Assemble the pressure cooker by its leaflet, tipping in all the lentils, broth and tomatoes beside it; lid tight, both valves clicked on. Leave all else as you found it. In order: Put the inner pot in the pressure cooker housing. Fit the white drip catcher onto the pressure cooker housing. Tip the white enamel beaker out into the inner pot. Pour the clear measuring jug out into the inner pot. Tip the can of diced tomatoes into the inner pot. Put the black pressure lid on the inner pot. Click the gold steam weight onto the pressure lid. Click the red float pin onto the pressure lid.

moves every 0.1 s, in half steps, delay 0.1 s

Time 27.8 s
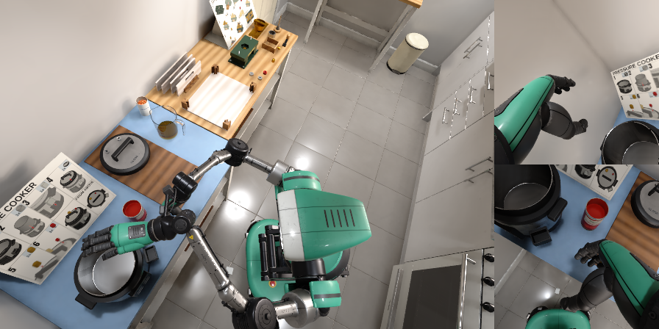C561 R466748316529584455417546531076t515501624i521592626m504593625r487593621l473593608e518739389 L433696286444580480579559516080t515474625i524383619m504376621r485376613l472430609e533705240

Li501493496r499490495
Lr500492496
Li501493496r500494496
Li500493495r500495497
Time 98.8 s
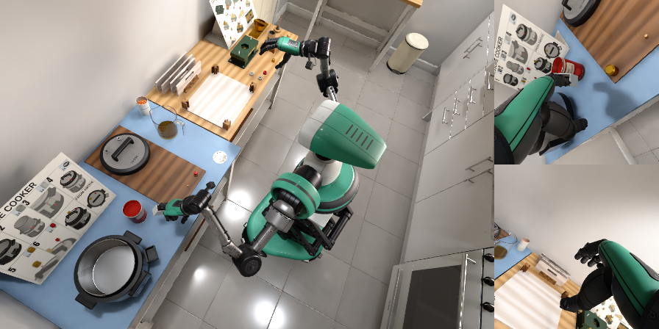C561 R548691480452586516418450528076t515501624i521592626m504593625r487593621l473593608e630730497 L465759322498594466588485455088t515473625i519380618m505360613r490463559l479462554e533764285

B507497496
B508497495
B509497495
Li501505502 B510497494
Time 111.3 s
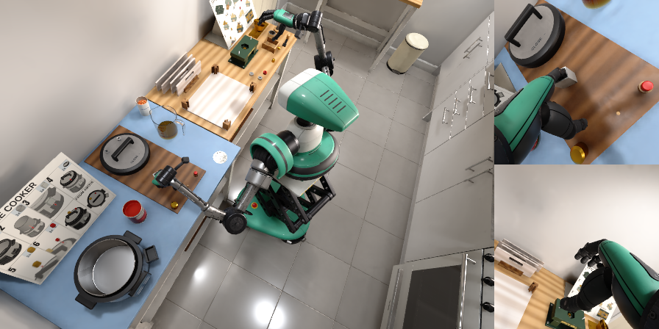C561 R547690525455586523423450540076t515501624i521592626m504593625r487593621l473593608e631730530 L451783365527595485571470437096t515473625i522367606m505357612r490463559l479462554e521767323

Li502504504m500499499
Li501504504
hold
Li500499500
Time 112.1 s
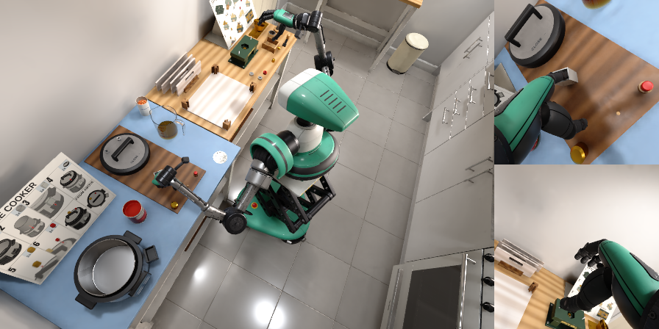C561 R547690525455586523423450540076t515501624i521592626m504593625r487593621l473593608e631730530 L451782365527595485571470437096t515473625i524368609m505357611r490463559l479462554e520767323

L500474500
L500472500e492478494
L500466500e493470489
L502458501i500500501e488476496
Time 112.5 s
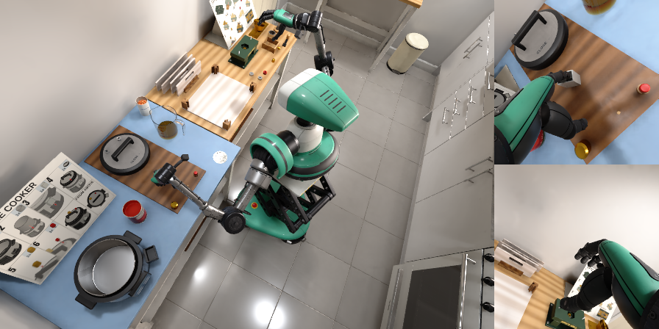C561 R547690525455586523423450540076t515501624i521592626m504593625r487593621l473593608e631729530 L451776365527595485571470437096t515473625i524368609m505356611r490463559l479462554e518763322

L502456501e484480500
L500460500e487476497
L501476498
hold
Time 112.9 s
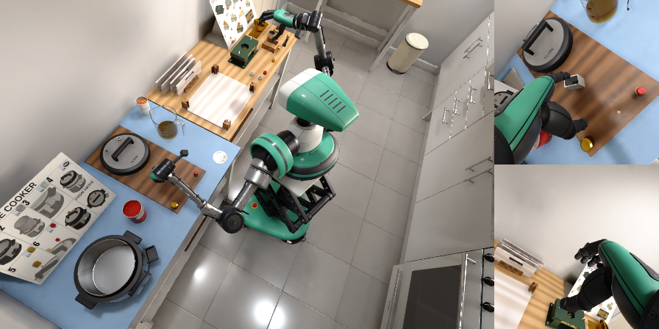C561 R547691525455586523423450540076t515501624i521592626m504593625r487593621l473593608e630730530 L451768365527595485571470437096t515473625i524368609m505356611r490463559l479462554e516759322

L500498500
hold
Lt500519500i498525513m499527514r500502516l502504511
Lt500523500i497535516m499551515r498480552l501499538
Lt501523499i498523510m500534509r496441560l496469553
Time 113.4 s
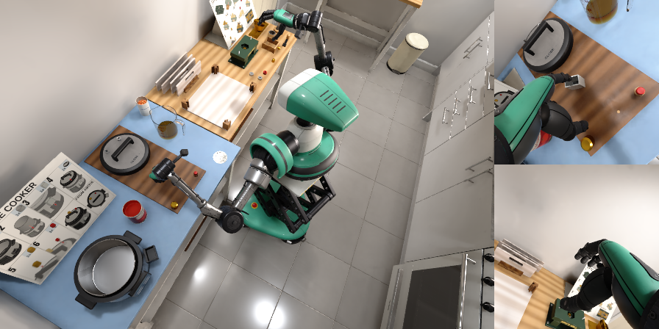C561 R547690525455586523423450540076t515501624i521592626m504593625r487593621l473593608e630730530 L451768365527595485571470437081t515491625i522396623m504394626r489458597l481466581e516759322

Lt501518500i499503503m500514502r497439542l490433535
Lt500518498i499499501m500495500r499455511l492441511
Lr500479499l497467495
Li500500501r500488498l501490496
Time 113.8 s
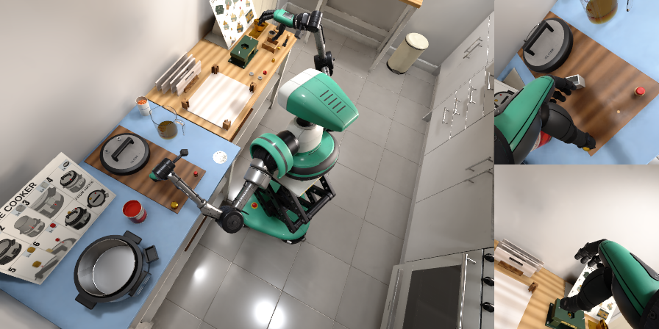C561 R547690525455586523423450540076t515501624i521592626m504593625r487593621l473593608e630730530 L451768365527595485571470437096t515511623i521397625m504394625r487398622l472401605e516759322

Lr500493499l501495498
Ll500496498
Ll499497498
hold
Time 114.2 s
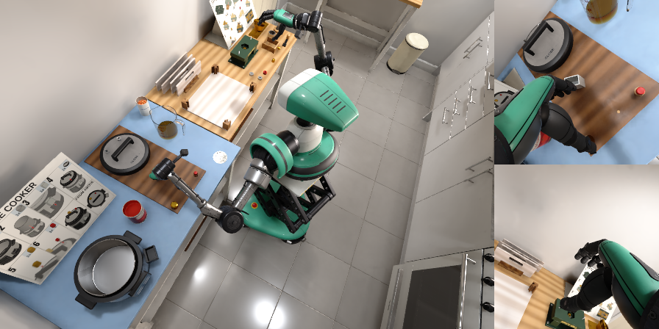C561 R547690525455586523423450540076t515501624i521592626m504593625r487593621l473593608e630730530 L451768365527595485571470437096t515512623i521396625m504394625r487393621l472397603e516759322

hold
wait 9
L500498503
L497498510
L495498522503502500500
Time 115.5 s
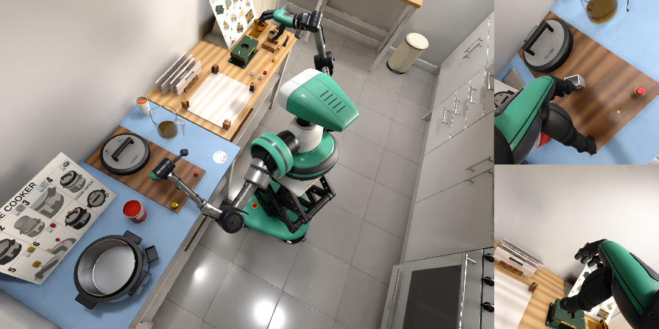C561 R547690525455586523423450540076t515501624i521592626m504593625r487593621l473593608e630730530 L451768365527595485571470437096t515512623i521396625m504394625r487393621l472399604e515758322

L493496531e483502512
L492494542504504501500e476502517
L492490552504504501500e472498519
L491486559506504499500e468494521
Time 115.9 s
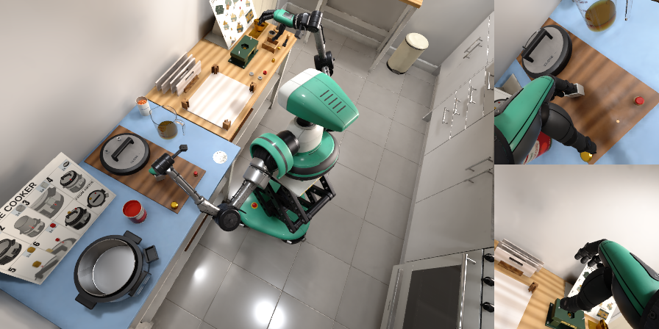C561 R547690525455586523423450540076t515501624i521592626m504593625r487593621l473593608e631730530 L449767374527595486570471434096t515512623i521396625m504394625r487393621l472398604e511758326

L490480567506504502500e466492524
L492476571506504502500e464488525
L495470573505504504500e463482527
L497466572503502505500e463476527
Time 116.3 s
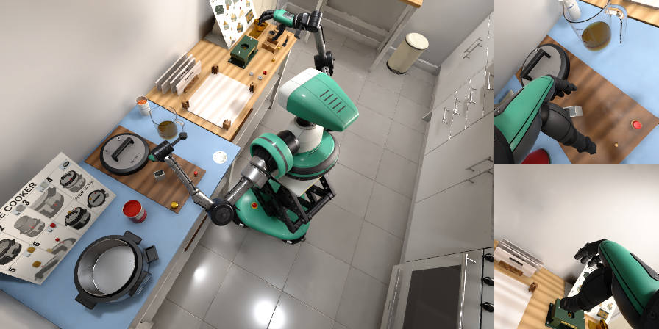C561 R547690525455586523423450540076t515501624i521592626m504593625r487593621l473593608e631729530 L447763388525596489568474431096t515512623i521396625m504394625r487393621l472398604e503755331

L498462570503500505500e464470525
L499458566501498506500e467466525
L499454558499496507500e471458523
L501450550501492508500e479450514
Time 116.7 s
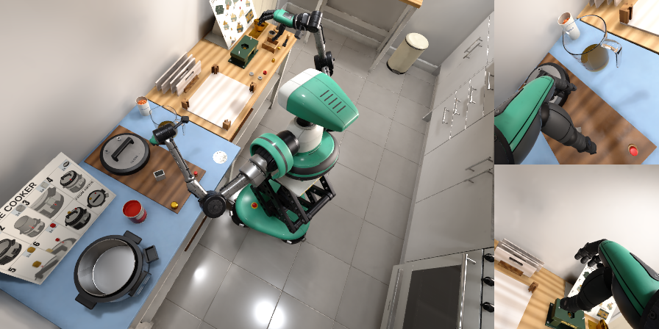C561 R547690525455586523423450540076t515501624i521592626m504593625r487593621l473593608e631729530 L447753404521597489569477432096t515512623i521396625m504394625r487393621l472398604e495746337

L500452538501488508500e485448509
Re494504501 L499452527498484509500e491450508
L496450515500480510500e499448502
L494452501500478510500e507446495
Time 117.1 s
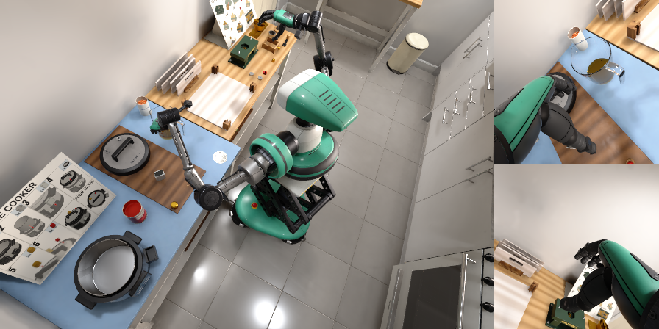C561 R547690525455586523423450540076t515501624i521592626m504593625r487593621l473593608e630730530 L446744410516598490577481439096t515512623i521396625m504394625r487393621l472398603e493734338

Re500500500 L493458487501474508500e512454489
L489456476504472508500e518460484
L486458463505468507500e527462476
L486466453506466505500e531464474
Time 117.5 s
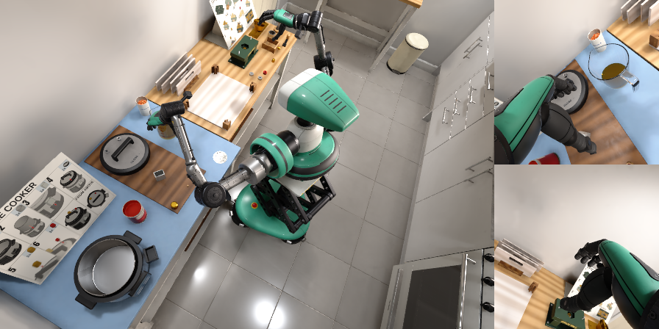C561 R547690525455586523423450540076t515501624i521592626m504593625r487593621l473593608e630730530 L444735407512599494588487455096t515512623i521396625m504394625r487393621l472398603e497725334

L488470447508466506500e537470470
L488474442509466505500e537478470
L487480439510468503500e539482470
L490486438512470502500e538490472
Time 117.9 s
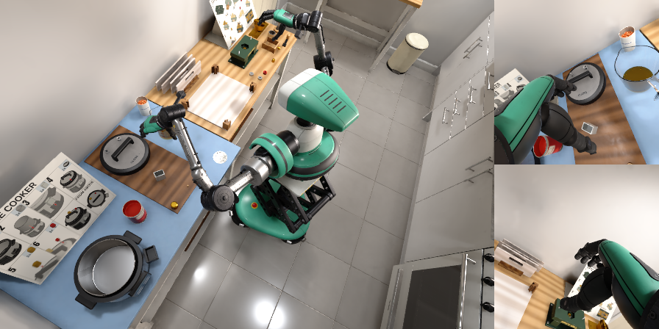C561 R547690525455586523423450540076t515501624i521592626m504593625r487593621l473593608e630730530 L441729396509600503597492478096t515512623i521396625m504394625r487393621l472398603e505719328

L493492438511470499500e534500473
L495494442511472499500e532502477
L496496448510476500500e529504480
L498500455510480500500e524506483
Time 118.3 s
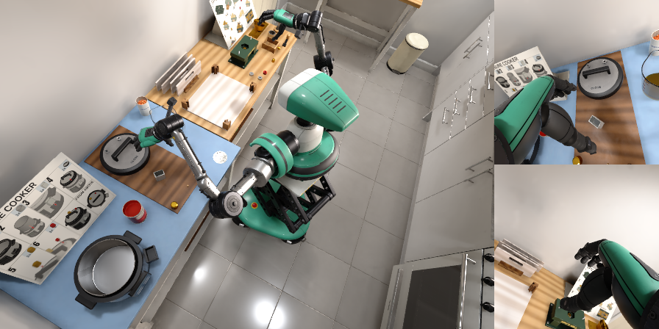C561 R547690525455586523423450540076t515501624i521592626m504593625r487593621l473593608e630730530 L439727384507599514600493499096t515512623i521396625m504394625r487393621l472397603e513720322

L497502462508482499500l500498499e518506487
L499504469507486498500e516504490
L500504477504490498500e511504493
L500502487503494500500
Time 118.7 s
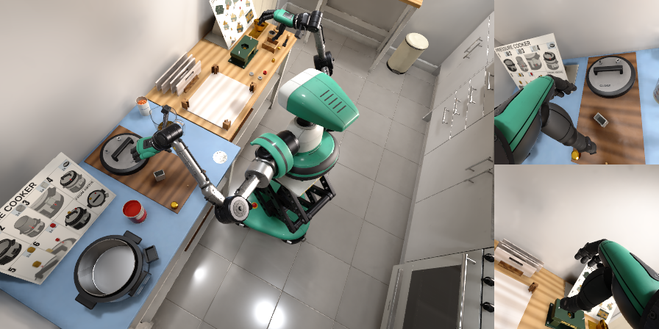C561 R547690525455586523423450540076t515501624i521592626m504593625r487593621l473593608e630730530 L439728376506598521599491510096t515512623i521396625m504394625r487393621l472396602e516721320

hold
hold
hold
hold
hold
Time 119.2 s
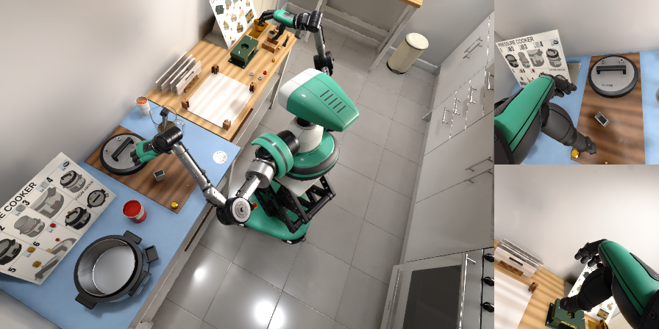C561 R547690525455586523423450540076t515501624i521592626m504593625r487593621l473593608e630730530 L438728375506597522599491512096t515512623i521396625m504394625r487393621l472396602e517721319

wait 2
L499518502502496501500t500491502i500503501m500503500r500504500l500502501
L496540505502490501500t500490502i500509501m500509500r500509500l500506503
L493566505502484504500t500491501i500511500m500512500r500512500l500508504
L491590508502478507500t500495500i500503499m500510500r500505500
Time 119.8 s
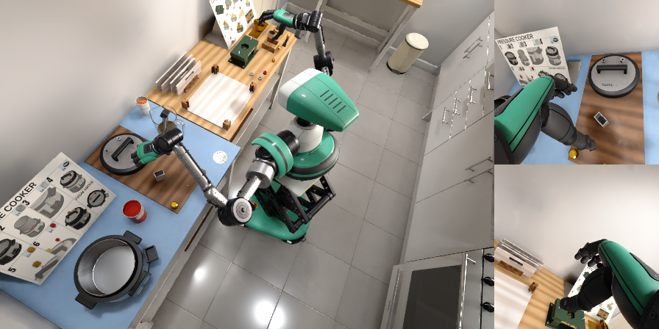C561 R547690525455586523423450540076t515501624i521592626m504593625r487593621l473593608e630730530 L438736376503597523598493519084t515503625i521406626m504402625r487402622l472401605e520721318

L488610511504474508500t500496500i500502499m500505500r500505500l500504502
L487620513504472508500t500496500i500502500m500501500l500503501
L488614511501472508500t500488501i500508501m500503500
L491600508501476508500t500499500i500501500m500501500e493502502
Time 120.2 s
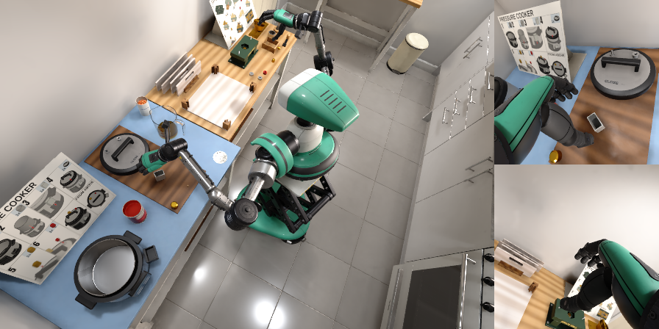C561 R547690525455586523423450540076t515501624i521592626m504593625r487593621l473593608e630730530 L435758378494597525593497535076t515498625i521408625m504407625r487406621l472406607e523720316

L494574508501482506500t500503500l501502501
L495548506502488504500m500499500
L499524502
L500508500500498500500l500499500
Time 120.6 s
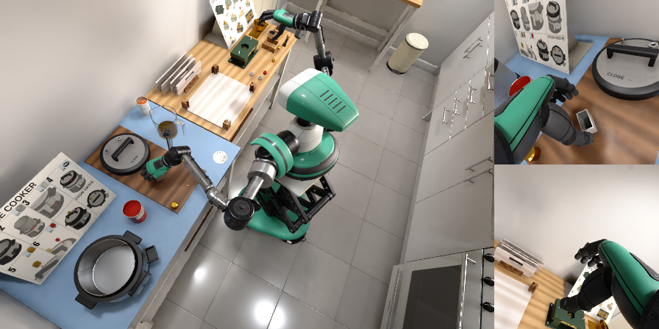C561 R547690525455586523423450540076t515501624i521592626m504593625r487593621l473593608e630730530 L434773380488596524589500546075t515498625i521408625m504408625r487407622l473408608e521721317

hold
Ll500498499
L500502500t500499500i500503500m500503500r500503500l500502501
L503520500500502500500t500497500i500506500m500505500r500505500l500505502
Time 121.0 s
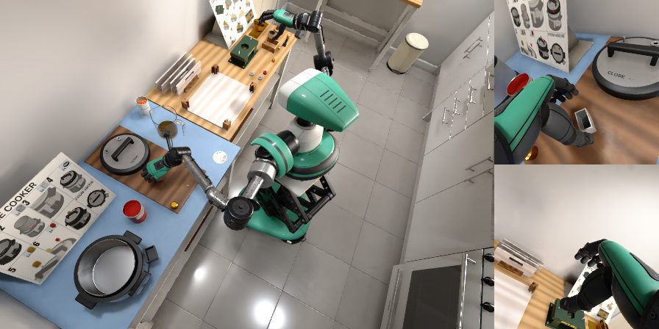C561 R547690525455586523423450540076t515501624i521592626m504593625r487593621l473593608e630730530 L433773380488596524588500547075t515499625i521409625m504408625r487407621l473408608e521721317

L504538498m500505500r500505500l500506501
L504546498502502501500t500497500i500506500m500505500r500505500
L501544498t500497500i500506500m500505500r500505500l500503500
L501528498i500505500m500505500r500505500l499504500
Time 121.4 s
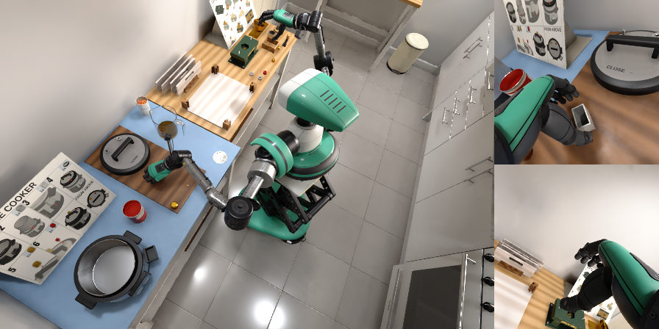C561 R547690525455586523423450540076t515501624i521592626m504593625r487593621l473593608e630730530 L434781380488596525589500545066t515496625i521416625m504414625r487413621l473414609e521720317

Lt500497500i500505500m500505500r500505500
Lt500497500i500505500m500505500r500505500l500504500
Lt500497500i500505500m500505500r500505500l500504500
Lt500497500i500505500m500505500r500505500
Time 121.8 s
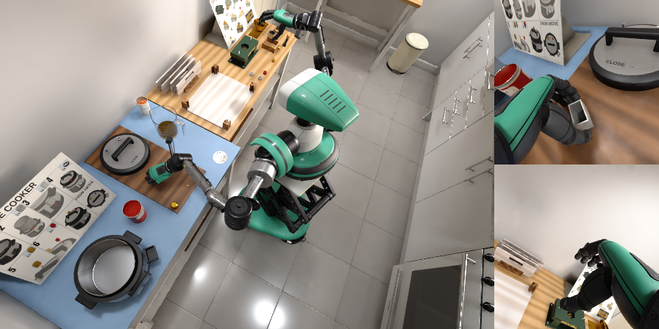C561 R547690525455586523423450540076t515501624i521592626m504593625r487593621l473593608e630730530 L434783380487596525589500545055t515492625i521423625m504422625r487420622l472420610e521720317

Lt500497500i500505500m500505500r500505500l500504500
Lt500496500i500505500m500505500r500505500l500504500
Lt500496500i500505500m500505500r500505500
Lt500495500i500505500m500505500r500505500l500504500
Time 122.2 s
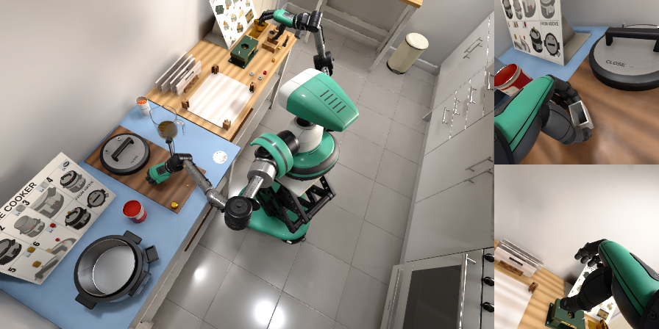C561 R547690525455586523423450540076t515501624i521592626m504593625r487593621l473593608e630730530 L434783380487596525589500545046t515488625i521428625m504427625r487426622l472424610e521720317

Lt500495500i500505500m500505500r500505500l500504500
Lt500499500i500499500m500506500r500505500l500504500
Lt500490499i500503499m500502499r500506500l500507500
Lt501481497i500508498m500503498
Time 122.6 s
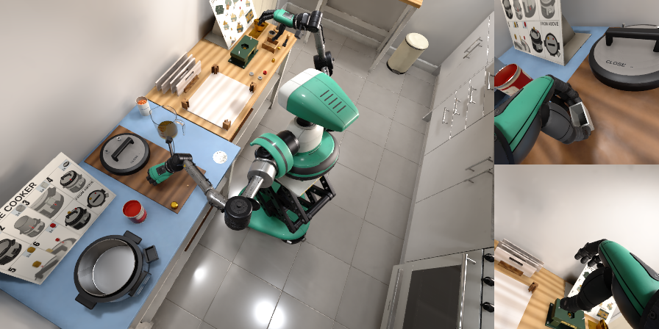C561 R547690525455586523423450540076t515501624i521592626m504593625r487593621l473593608e630730530 L434783380487596525589500545041t515487625i521431625m504431626r487433622l472430610e521720317

Lt501473494i500512497m500505497
Lt501476495m500507498
Lt502476495i499515496m500510497r500502500l500502500
L500496500
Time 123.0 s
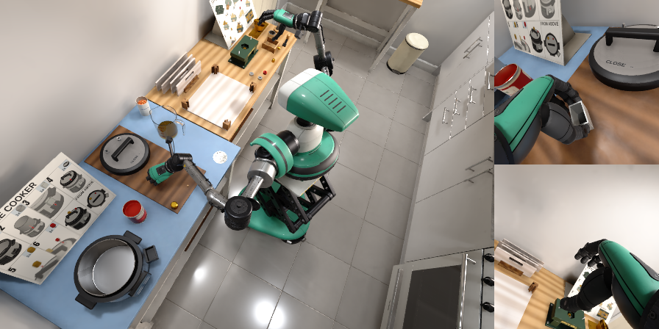C561 R547690525455586523423450540076t515501624i521592626m504593625r487593621l473593608e630730530 L434783380487596525589500545039t515483624i522430625m504429626r487436622l472434610e521720317

L500480500
L500460500500498500500
L502438501501492498500
L502420501501484498500
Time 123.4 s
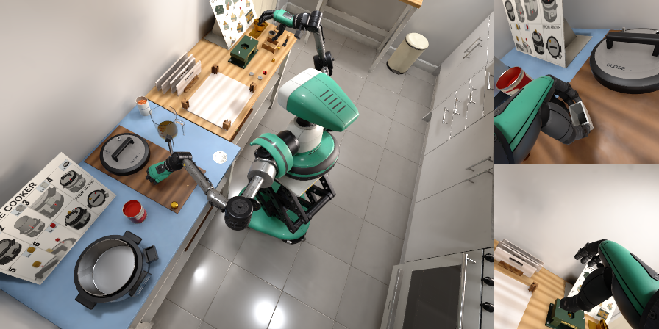C561 R547690525455586523423450540076t515501624i521592626m504593625r487593621l473593608e630730530 L434778380487596525589500546038t516484624i521431625m504430625r487438622l472436610e522720317

L502410501500478500500e485506506
L501408498498472499500e474512510
L507410485498466499500e477506510
L514418470500462500500e484502508
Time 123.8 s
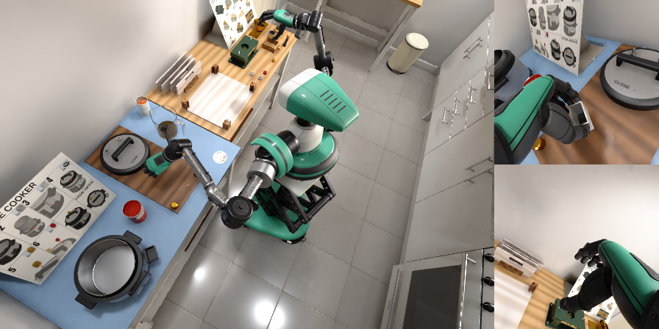C561 R547691525455586523423450540076t515501624i521592626m504593625r487593621l473593608e630730530 L434758379483596522579499562038t516484624i521431625m504430625r487438622l472436610e518721319

L520434449500460500500
L528452430500458500500
L532470418500460500500
L535484415500462500500t500476495
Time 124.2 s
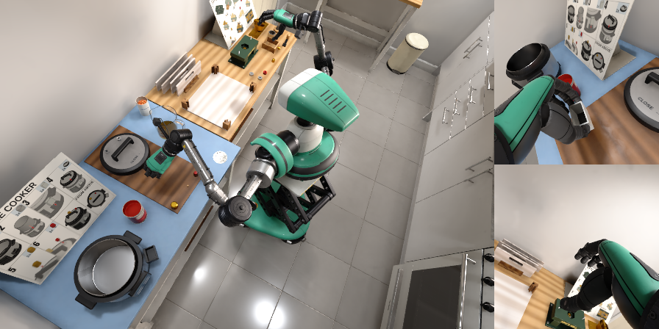C561 R547690525455586523423450540076t515501624i521592626m504593625r487593621l473593608e630730530 L439746367477596516557500582038t516484624i521431625m504430625r487438622l472436610e522719317

L534494412498464499500e555476485
L534496412498466499500e560468489
L533498414498466499500e556476491
L533500414500466500500
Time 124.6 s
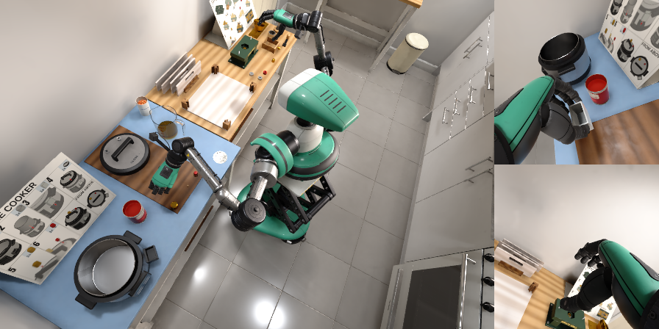C561 R547690525455586523423450540076t515501624i521592626m504593625r487593621l473593608e630730530 L447744345474596508530500595038t515484624i521431625m504430625r487438622l472436610e534714314

L527504412500466500500
L521506409498466499500
L514510409498466499500
L507514408500464500500
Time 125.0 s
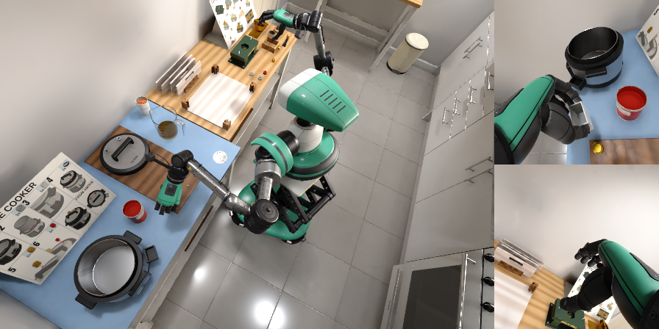C561 R547690525455586523423450540076t515501624i521592626m504593625r487593621l473593608e630730530 L451745328472596502509500600038t515484624i521431625m504430625r487438622l472436610e542713313

L497520411500464500500
L489524412498466499500
L481530415498468499500
L472532419500468500500
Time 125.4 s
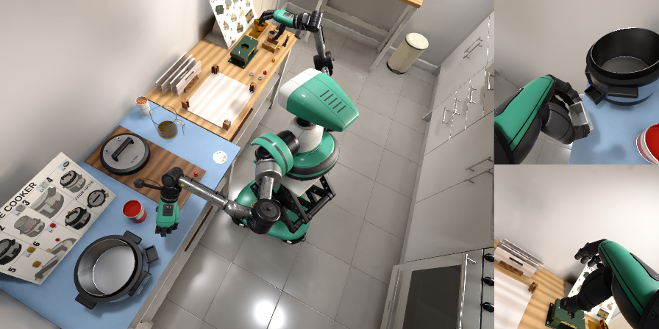C561 R547690525455586523423450540076t515501624i521592626m504593625r487593621l473593608e630730530 L449750308473596495483500598038t515484624i521431625m504430625r487438622l472436610e539713314

L467534423499468502500
L467534430497472500500
L472528445498478499500
L480518461500484500500
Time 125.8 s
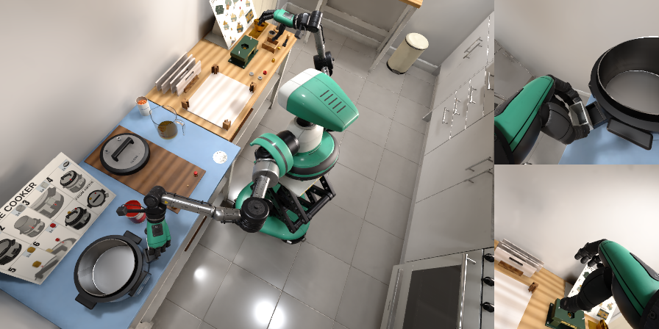C561 R547690525455586523423450540076t515501624i521592626m504593625r487593621l473593608e630730530 L442758291476596489460500592038t515484624i521431625m504430625r487438622l472436610e529715315

L488508480499492502500
hold
L500500500
hold
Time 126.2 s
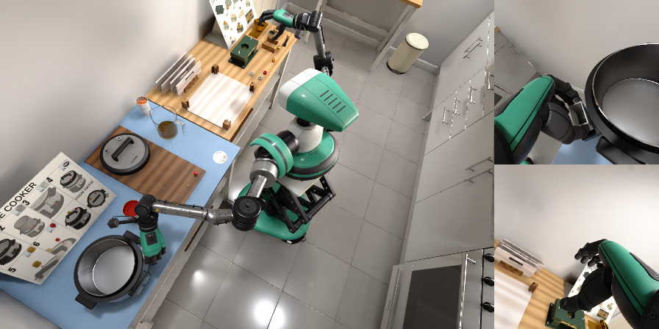C561 R547690525455586523423450540076t515501624i521592626m504593625r487593621l473593608e630730530 L441759288476596488457500590038t515484624i521431625m504430625r487438622l472436610e527716316

hold
L503504500505498504500
L503508500512498507500
L503510500514498508500
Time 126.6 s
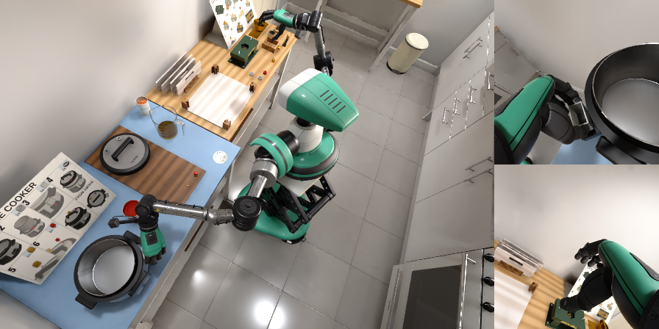C561 R547690525455586523423450540076t515501624i521592626m504593625r487593621l473593608e630730530 L441760288474596490456497590038t515484624i521431625m504430625r487438622l472436610e528716315

L504510498512498507500
L504510498512498507500
L503512500511498506500
L502512497508500503500
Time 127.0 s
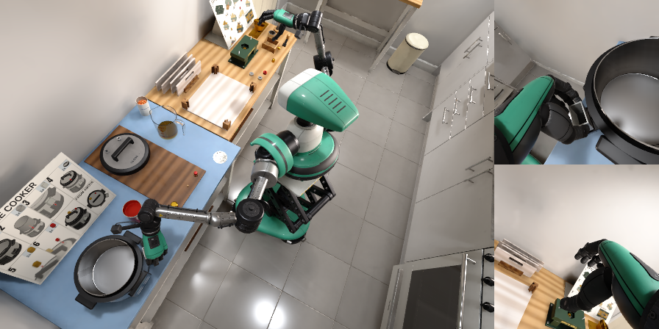C561 R547690525455586523423450540076t515501624i521592626m504593625r487593621l473593608e630730530 L441763288468595500455485588038t515484624i521431625m504430625r487438622l472436610e531718314

L502510497504500501500
L502508497
L500508500496500499500
L499506504487500494500
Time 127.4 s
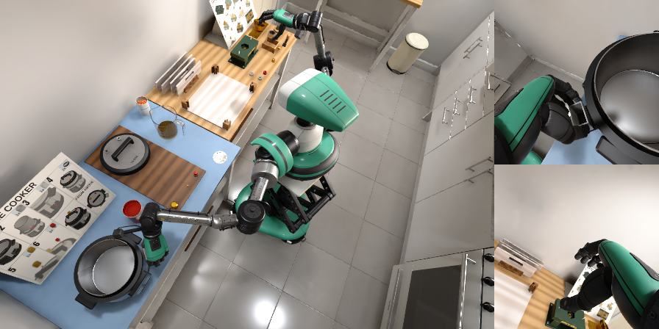C561 R547690525455586523423450540076t515501624i521592626m504593625r487593621l473593608e630730530 L442765288468595500455485588038t515484624i521431625m504430625r487438622l472436610e531719314

L495504509479500491500
L493504512477500490500
L500500500502500501500
hold
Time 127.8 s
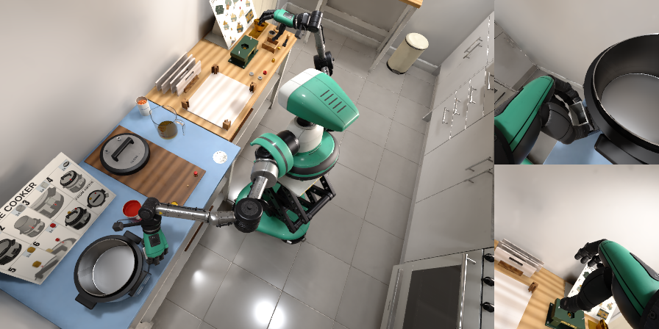C561 R547690525455586523423450540076t515501624i521592626m504593625r487593621l473593608e630730530 L441765289473596489455497589038t515484624i521431625m504430625r487438621l472436610e529717315

L501504493506500502500
L500500500
hold
hold
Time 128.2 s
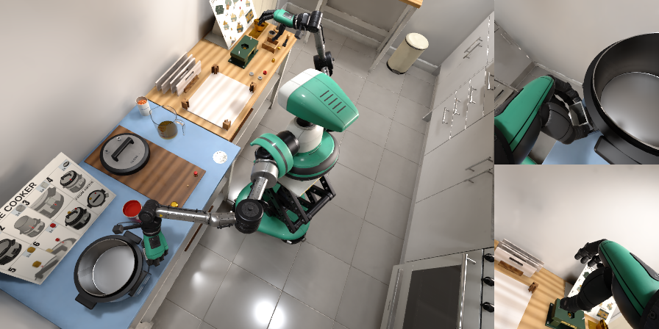C561 R547690525455586523423450540076t515501624i521592626m504593625r487593621l473593608e630730530 L441765288471595494455491589038t515484624i521431625m504430625r487438621l472436610e530718315

hold
L500496500502500501500
L500490500503500502500
L500488500505498504500
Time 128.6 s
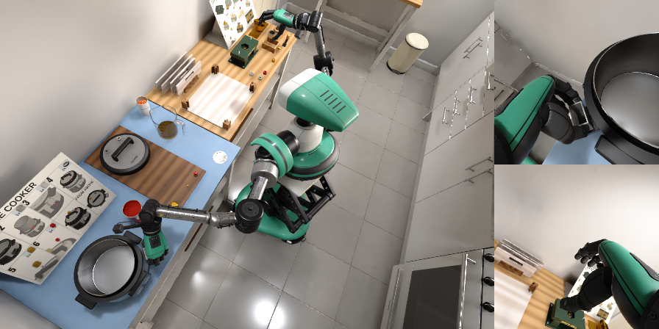C561 R547690525455586523423450540076t515501624i521592626m504593625r487593621l473593608e630730530 L441764288470595495455490589038t515484624i521431625m504430625r487438621l472436610e530718314

L501492498509498505500
L500498497511498506500
L501504496
L502508494
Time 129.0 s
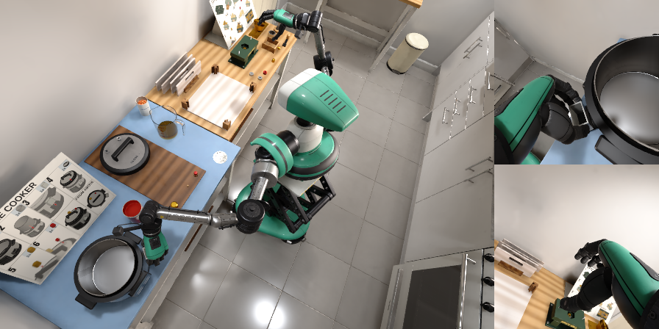C561 R547690525455586523423450540076t515501624i521592626m504593625r487593621l473593608e630730530 L441764288467594500454484587038t515484624i521431625m504430625r487438621l472436610e531719314

L501508498492500497500
L500498500500500500500t502475495
L497498500
hold
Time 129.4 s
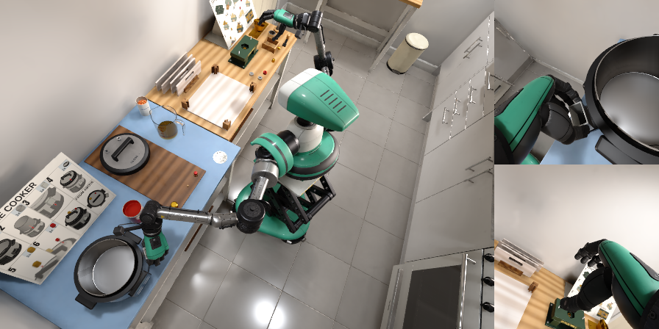C561 R547691525455586523423450540076t515501624i521592626m504593625r487593621l473593608e630730530 L441764288466594500454484587038t515484624i521431625m504430625r487438621l472436610e531719314

hold
hold
hold
L501500498501500498500
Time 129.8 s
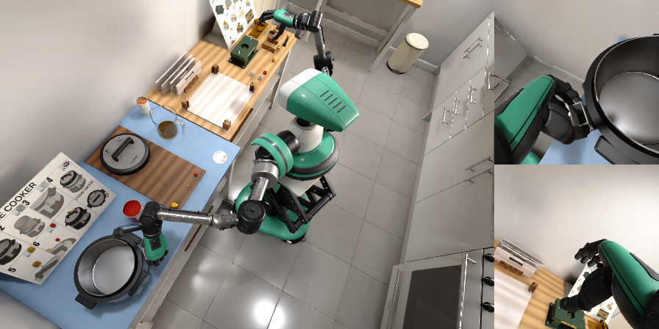C561 R547690525455586523423450540076t515501624i521592626m504593625r487593621l473593608e630730530 L441764288466594500454484587038t515484624i521431625m504430625r487438621l472436610e531719314

L503498500502502497500
L504500501502502497500
L504504498
L504508495501500498500
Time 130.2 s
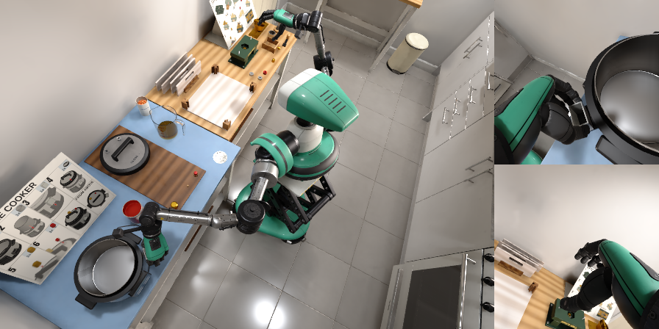C561 R547690525455586523423450540076t515501624i521592626m504593625r487593621l473593608e630730530 L442764288468595502455483587038t515484624i521431625m504430625r487438621l472436610e531719314

L502510497500500497500
L499508502491500495500
L495504509481500492500
L494504513477500490500
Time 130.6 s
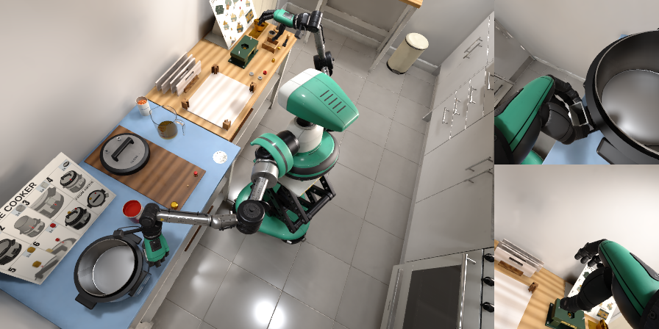C561 R547690525455586523423450540076t515501624i521592626m504593625r487593621l473593608e630730530 L442766288471596497454488588038t515484624i521431625m504430625r487438621l472436610e529718315

L494506511480500489500
L497508508489500494500
L500510503
L500510500
